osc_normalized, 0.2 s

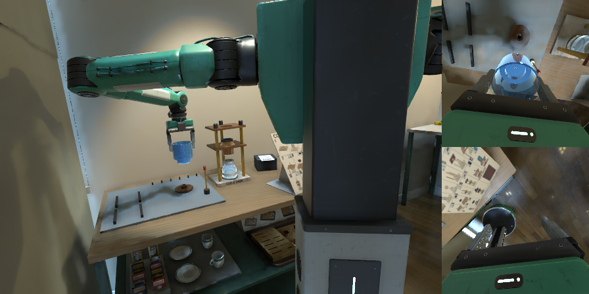R 480 -367 472, 0 0 -100, 0 -100 0, 110. L 380 508 248, 0 0 -100, 52 -85 -1, 90. Base. Camera -578 164 461, 96 17 -22, 16 -98 -7

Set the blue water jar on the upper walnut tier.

[0.000, 0.000, 0.000, 0.000, 0.000, 0.000, -1.00, 0.141, -0.072, 0.244, 0.000, 0.000, 0.000, -0.45, 0.000, 0.000, 0.000]
